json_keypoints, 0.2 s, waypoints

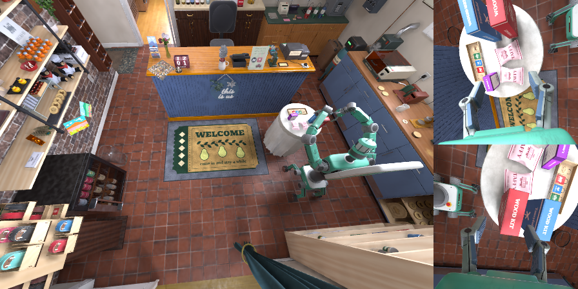R 538 1 562, 9 25 -96, 100 -2 8, 71. L 534 216 611, 28 -23 -93, -96 -3 -28, 80. Base. Camera -335 1457 1932, 42 -7 -90, -10 -99 3
{"right": {"points": [527.4, -29.5, 677.8, 492.4, 2.0, 558.4, 583.1, 0.2, 566.1]}, "left": {"points": [501.1, 243.4, 722.9, 485.9, 214.8, 596.9, 582.3, 217.6, 624.7]}, "base": [0.0, 0.0, 0.000]}

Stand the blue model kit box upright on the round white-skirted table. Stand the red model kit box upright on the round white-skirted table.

{"right": {"points": [497.3, -53.1, 707.6, 462.2, -21.8, 588.2, 552.9, -23.6, 595.7]}, "left": {"points": [501.1, 243.3, 722.9, 486.0, 214.6, 597.0, 582.4, 217.4, 624.7]}, "base": [-0.2, 0.0, 0.000]}
